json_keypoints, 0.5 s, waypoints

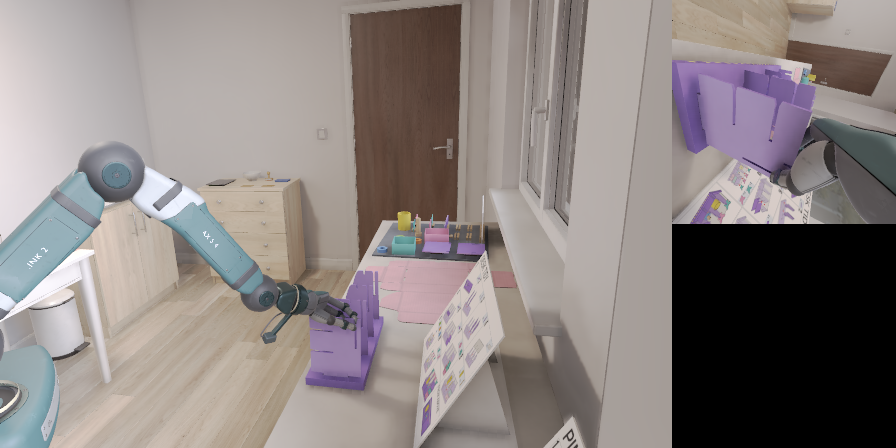R 735 44 161, 69 -50 -53, 57 82 -3, 0, tips 15 40 124, 21 54 124, 4 53 125. Base. Camera 309 -799 669, 41 87 -28, 90 -44 -5
{"arm": {"points": [652.2, 104.0, 224.0, 728.9, 36.0, 160.8, 740.4, 52.4, 160.3], "thumb": [15.2, 39.5, 124.0], "index": [21.0, 54.4, 124.2], "middle": [4.3, 53.2, 124.7]}, "base": [0.0, 0.0, 0.000]}

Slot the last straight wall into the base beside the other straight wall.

{"arm": {"points": [648.1, 109.9, 214.1, 727.2, 41.5, 154.5, 738.3, 58.1, 153.5], "thumb": [15.9, 52.0, 119.5], "index": [20.9, 46.9, 121.7], "middle": [4.3, 47.6, 121.7]}}
